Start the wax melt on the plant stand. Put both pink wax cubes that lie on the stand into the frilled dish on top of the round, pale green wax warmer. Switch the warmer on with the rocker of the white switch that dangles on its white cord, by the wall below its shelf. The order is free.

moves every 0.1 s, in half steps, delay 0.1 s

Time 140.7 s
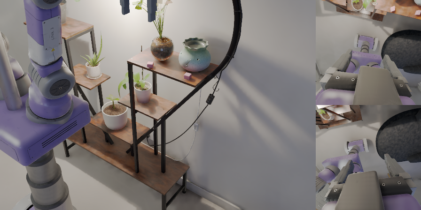C536 R484602500500600500581500441094e431561450 L432603564500600500581500441094e362561545

hold
R499508509501498498500
R501520522504496498493
R502536542507492497500
R504550562509488496488
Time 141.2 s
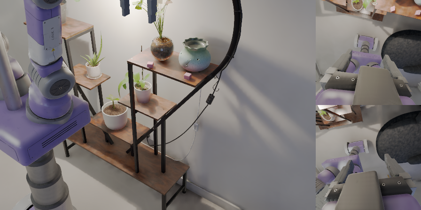C536 R484606505501600503582500443087e432561451 L432603564500600500581500441094e361561545

R504562576512486496500
R504568580515486495494
R503570582515486495500
R501572584513484494495
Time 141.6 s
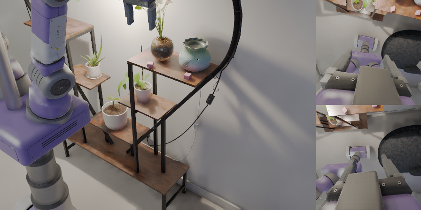C536 R485620521504599512588503452076e437561455 L432603564500600500581500441094e361561545

R503572585514484492500
R503570585516484494495
R503570585516484494500
R503570585513484494494
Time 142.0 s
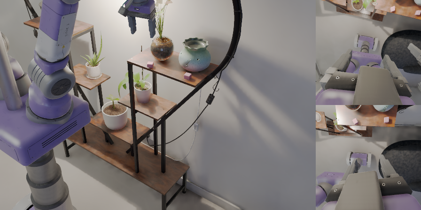C536 R486636540506597523593503463066e445562463 L432603564500600500581500441094e361561545

R503570585513486494500
R503570585516486494495
R503570585516484494500
R503570585516484494496
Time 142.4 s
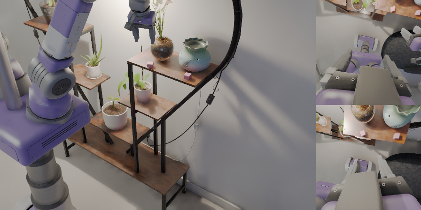C536 R486651558507594533597502474055e454566475 L432603564500600500581500441094e361561545

R502572582513486494500
R504576576510488495500
R505578567509490496500
R507576556507494497500
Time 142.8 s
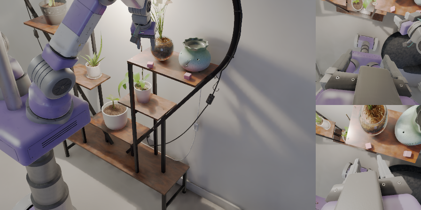C536 R487667574506591541599501483051e463574489 L432603564500600500581500441094e361561545

R507564542504498498500
R505548527
R503526514
R501510506
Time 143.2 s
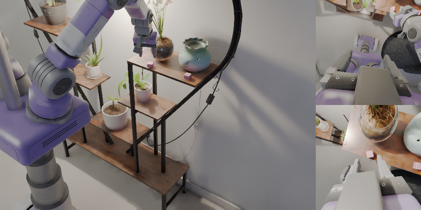C536 R487678580506590543599500484051e467580498 L432603564500600500581500441094e361561545

hold
hold
R500502500
R502510504500498500500
R504522509
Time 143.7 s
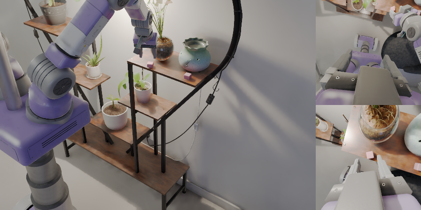C536 R488678581507590543599500484051e467580499 L432603564500600500581500441094e361561545

R505532515500498500500
R504536517500496500500
R505538518
R505536518500498500500
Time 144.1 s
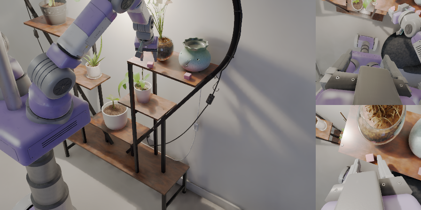C536 R489685584505590543599500487051e470586504 L432603564500600500581500441094e361561545

R503532514501498498500
R502524511
R500512507500498500500
hold
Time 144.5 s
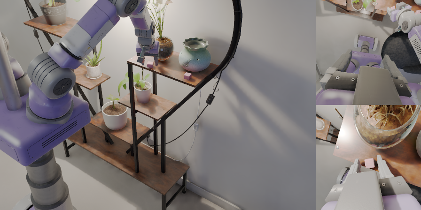C536 R489691587506590543599500488051e471589507 L432603564500600500581500441094e361561545

hold
R501500498500500500471
R500500500
hold
hold
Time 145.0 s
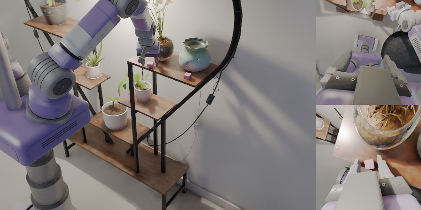C536 R489691587505590543599500489051e471589507 L432603564500600500581500441094e361561545

hold
hold
hold
hold
R500500500500500500495
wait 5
R500482500
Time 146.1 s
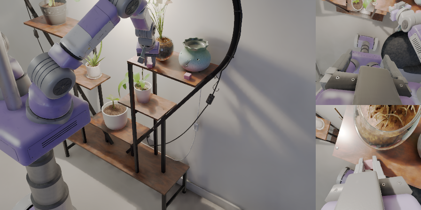C536 R489692587505590543599500488026e471589507 L432603564500600500581500441094e361561545

R501464498500502500500
R504442498500508500500
R508430495500516500500
R515432491500524500500
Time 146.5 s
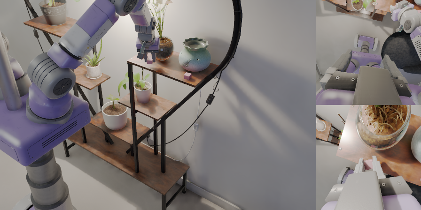C536 R490682586507590543599500484026e468583503 L432603564500600500581500441094e362561545

R521444485500530500500
R536450478500534500500
R551448468500534500500
R564448458500530500500
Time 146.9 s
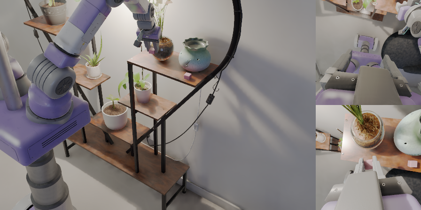C536 R496670582516590540593500463026e462577499 L432603564500600500581500441094e362561545

R574448454500528500500
R585454464500526500500
R591460480500526500500
R596476502498524499500
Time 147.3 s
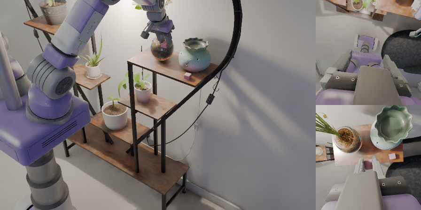C536 R513659574524590536583500444026e464576495 L432603564500600500581500441094e361561545

R595488522498520499500
R585498535500516500500
R572502539501512498500
R553504531501508498500
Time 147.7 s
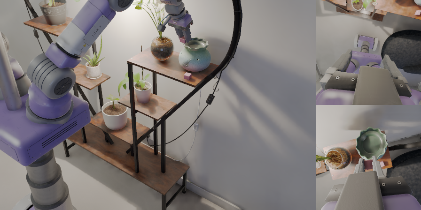C536 R532657579528590532574500433026e470587505 L432603564500600500581500441094e361561545

R535502522501506498500
R517500511
R506498502
hold
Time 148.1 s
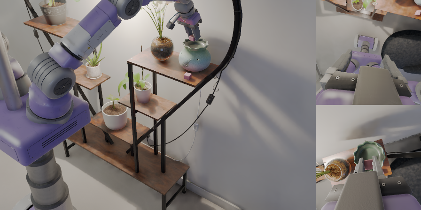C536 R538657583530590531572500431026e472591509 L432603564500600500581500441094e361561545

hold
R501518503
R501534506
R502542504
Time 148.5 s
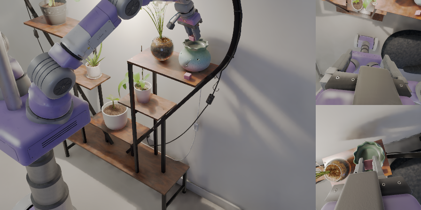C536 R538660583530590531572500431026e473593510 L432603564500600500581500441094e361561545

R502540501
R500538500
R499530502500500500510
R499516502500500500506
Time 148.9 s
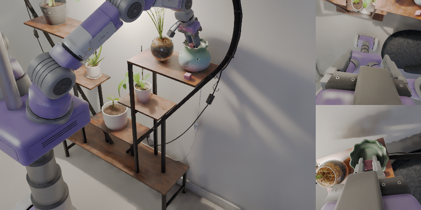C536 R539668583530590531572500430026e474595511 L432603564500600500581500441094e361561545

hold
R500502500
hold
hold
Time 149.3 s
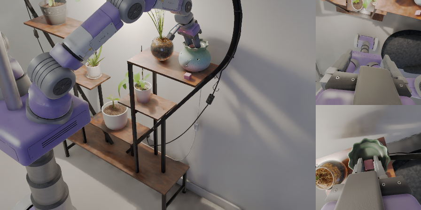C536 R539669584530590531572500430032e474595511 L432603564500600500581500441094e361561545

hold
hold
R500482500
R498462499
R495440490500498500500
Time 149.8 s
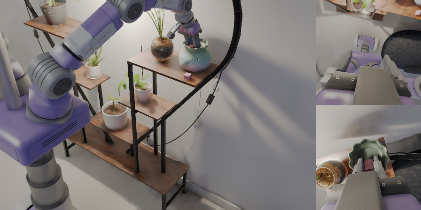C536 R538666584530590531572500431032e473594510 L432603564500600500581500441094e361561545

R488434474500494500508
R479450444500488500500
R469474419500482500514
R463496405500478500500
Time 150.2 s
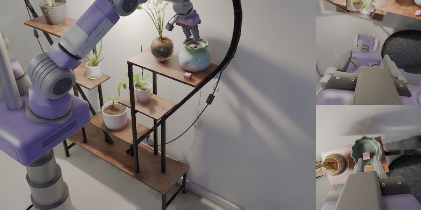C536 R534655573528590534577500437032e470583498 L432603564500600500581500441094e362561545

R463514408499478502518
R470546424499480502500
R481572443499482502500
R493586467499486502500
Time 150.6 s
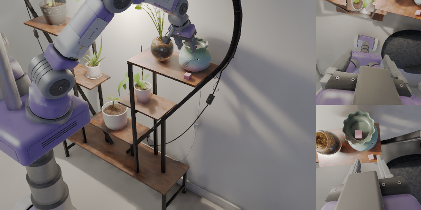C536 R528664556522590537586500449050e470578484 L432603564500600500581500441094e361561545

R502584485500490500500
R502566497500494500500
R501544498500496500500
R501520498
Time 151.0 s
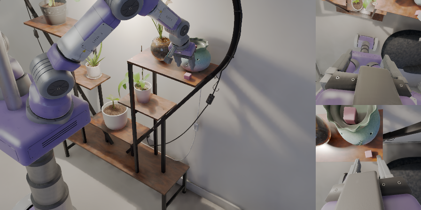C536 R528678554520590539589500454050e475583485 L432603564500600500581500441094e362561545

R501506498
hold
hold
R503514507
R506530513
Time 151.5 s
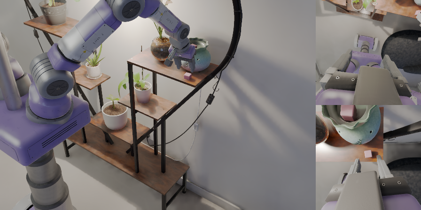C536 R528679554520590539589500454050e476584486 L432603564500600500581500441094e361561545

R507540519
R507542519
R506538516
R504532512
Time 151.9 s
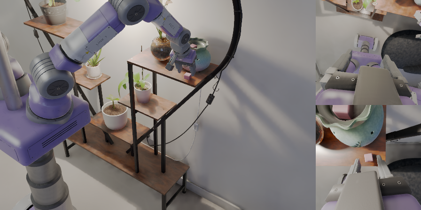C536 R530688558520590539589500454050e479590491 L432603564500600500581500441094e361561545

R502518508
hold
hold
R498500499500500500472
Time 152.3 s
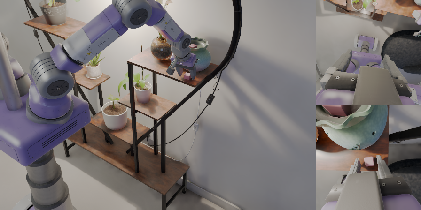C536 R530691559520590539589500454050e480591492 L432603564500600500581500441094e361561545

R500500500
hold
hold
hold
hold
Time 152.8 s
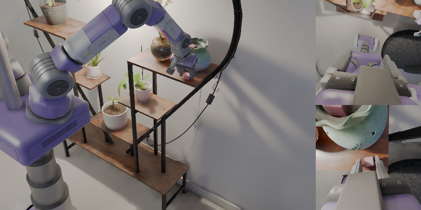C536 R530691559520590539589500454027e480591492 L432603564500600500581500441094e361561545

hold
hold
R500482500500502500495
R500462500
R500438500500504500500
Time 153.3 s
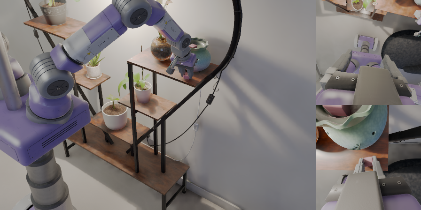C536 R530688559520590539589500454026e479589491 L432603564500600500581500441094e362561545

R500420500500506500500e475464480
R497406501500512500500
R498402506500518500500
R507406523500522500500
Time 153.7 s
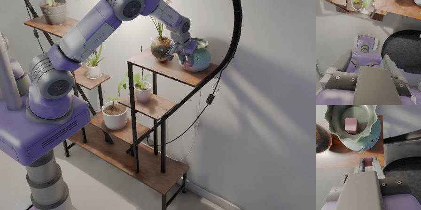C536 R530671559523590537585500448026e472581488 L432603564500600500581500441094e362561545

R515418543499524502500
R528450568500520500500
R538480586500516500500
R540500587500512500500
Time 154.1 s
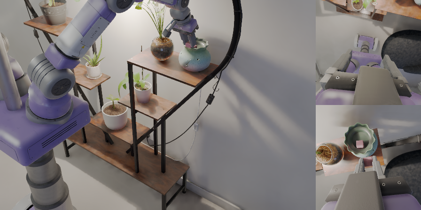C536 R534656570528590533576500435026e471584499 L432603564500600500581500441094e362561545

R535504579501508498500
R527502558501506498500
R519500538
R510500518
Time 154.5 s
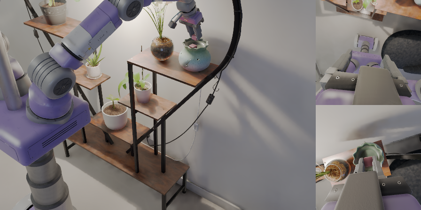C536 R541657585530590531572500431026e473596512 L432603564500600500581500441094e361561545

hold
hold
R500500500
R502502501
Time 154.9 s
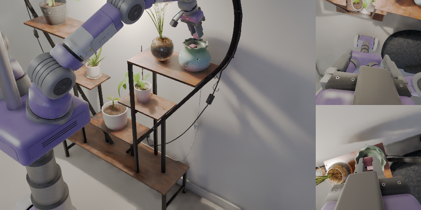C536 R541657587530590531572500431026e473597513 L432603564500600500581500441094e362561545

R504518505
R506532506
R504540505
R503540502
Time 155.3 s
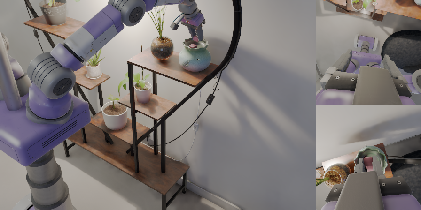C536 R542662588530590531572500431026e474600514 L432603564500600500581500441094e362561545

R502536501
R500530500500500500510
R500518500500500500506
R500506500
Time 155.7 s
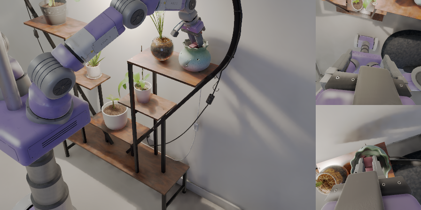C536 R542668588530590531572500431026e475602515 L432603564500600500581500441094e362561545

hold
hold
hold
hold
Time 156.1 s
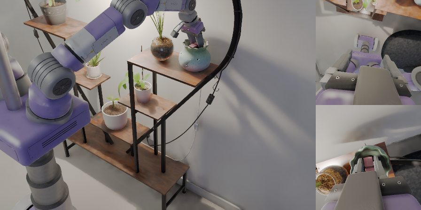C536 R542669588530590531572500431032e475602515 L432603564500600500581500441094e362561545

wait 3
R498482499
R497460493500500500505
R488442478501500498500
R475438458502498497514
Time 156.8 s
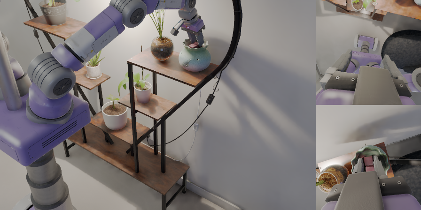C536 R542663587530590532572500431032e474597512 L432603564500600500581500441094e362561545

R462458436506496494500
R454488419508496495508
R449518413509494496500
R449538416509492496508
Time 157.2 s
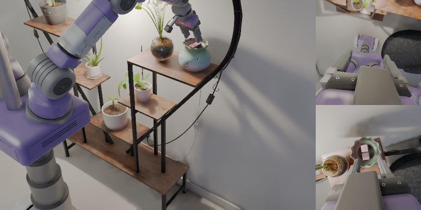C536 R534656572533587537574501432054e468579495 L432603564500600500581500441094e362561545

R452556422509492496500
R455568429511492498507
R460578437512494496500
R465584443511494493504
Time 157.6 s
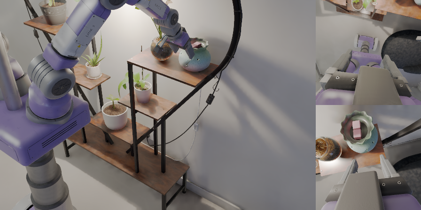C536 R524669556533582546577504437069e466575483 L432603564500600500581500441094e362561545

R471590453510492492500
R476594463511492490500
R483600475512490489500
R491602485513490487500e558570532
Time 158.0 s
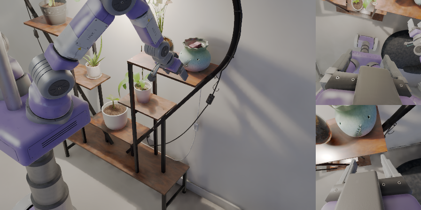C536 R518688546536576554581503441073e474582484 L432603564500600500581500441094e362561545

R495598492513490487500e559580535
R497588501513488487503e556584528
R501568503511490490500e541572517
R499546502509494494500
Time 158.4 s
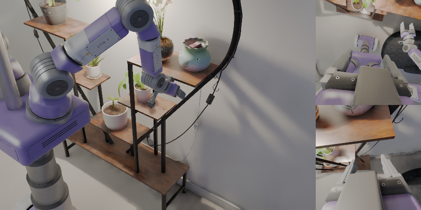C536 R517709545538567564586500449073e485599490 L432603564500600500581500441094e361561545

R500522500
R500506500
hold
hold
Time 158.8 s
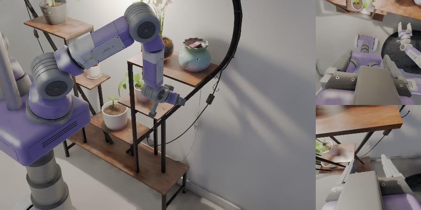C536 R517713545538564566587500450076e487603491 L432603564500600500581500441094e362561545

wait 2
R500500500 L500502500
R500506500 L500506500
R500514500e500514500 L500514500e500512500
R500522500e498522499 L500522500e500524500
